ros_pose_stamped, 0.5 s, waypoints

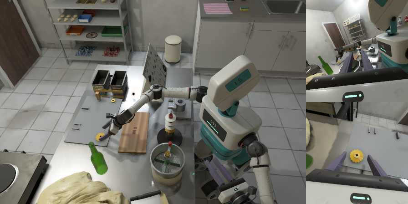R 733 -365 63, 60 -35 -72, -51 -86 0, 85. L 361 229 328, -5 -100 -7, -98 6 -18, 32. Base. Camera 780 541 1210, -29 -63 -72, -89 45 -3
right_pose: {position: {x: 0.7328, y: -0.3647, z: 0.0629}, orientation: {x: 0.895, y: -0.245, z: 0.361, w: 0.098}}
right_gripper: {position: 0.0853}
left_pose: {position: {x: 0.3607, y: 0.2293, z: 0.3280}, orientation: {x: 0.454, y: -0.573, z: 0.511, w: 0.451}}
left_gripper: {position: 0.0317}
base: {forward: 0.0000, left: 0.0000, turn_left: 0.000}

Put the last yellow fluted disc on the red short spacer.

right_pose: {position: {x: 0.7515, y: -0.3764, z: 0.0289}, orientation: {x: 0.895, y: -0.245, z: 0.360, w: 0.098}}
left_pose: {position: {x: 0.3612, y: 0.2287, z: 0.3277}, orientation: {x: 0.455, y: -0.573, z: 0.512, w: 0.451}}
